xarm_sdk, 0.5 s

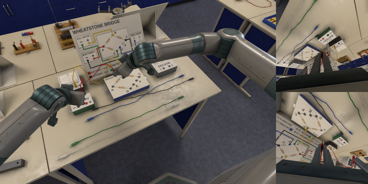R 715 75 214, 55 30 -78, -55 84 -6, 11. L 664 270 214, 54 -32 -78, 56 83 5, 11. Base. Camera 171 249 828, 51 -29 -81, -46 -89 3
right.set_servo_cartesian([715.2, 75.2, 213.9, -175.5, 38.2, -144.0])
right.set_gripper_position(72)
left.set_servo_cartesian([664.3, 270.0, 213.7, 176.1, 38.7, 143.4])
left.set_gripper_position(72)
base.move(0.0, 0.0, 0.0)

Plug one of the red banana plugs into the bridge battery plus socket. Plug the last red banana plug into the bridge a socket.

right.set_servo_cartesian([764.2, 81.5, 112.2, -179.2, 44.8, -149.7])
right.set_gripper_position(3)
left.set_servo_cartesian([713.3, 268.9, 122.4, 180.0, 45.1, 149.2])
left.set_gripper_position(0)
